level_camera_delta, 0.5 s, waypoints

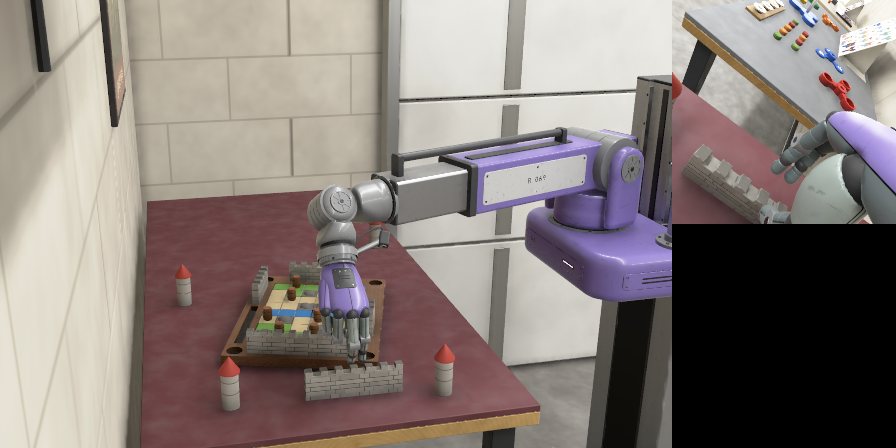R 25 590 1145, 0 100 0, 18 0 -98, 29, tips 15 25 122, 24 69 123, 6 70 122, -9 32 78, -19 32 70. Base. Camera 672, 0 32 95, 100 1 0

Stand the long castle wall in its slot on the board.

R499536500500500500501t500501500i500500500r499500500l500500500
